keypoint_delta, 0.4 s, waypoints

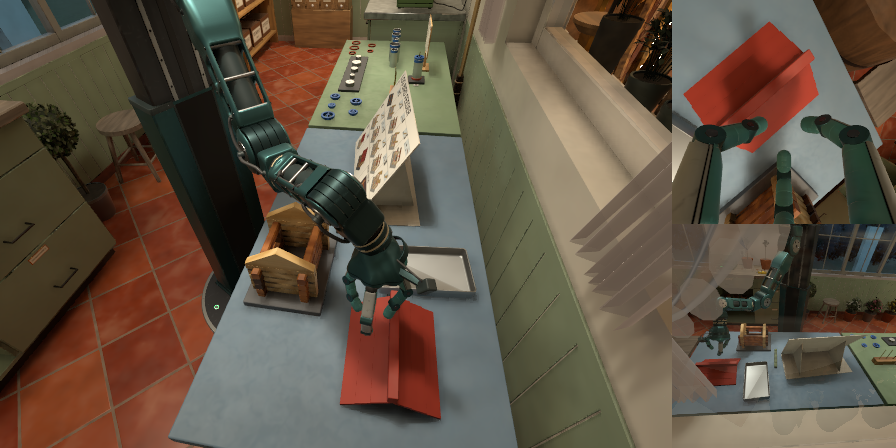R 49 529 294, -6 96 -28, -97 -12 -22, 46, tips 0 -31 152, 27 16 152, -27 15 152. Base. Camera 666, -2 71 70, 100 3 0

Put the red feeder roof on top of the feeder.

R530521451512501542518517589t500500500i500500500m501500500
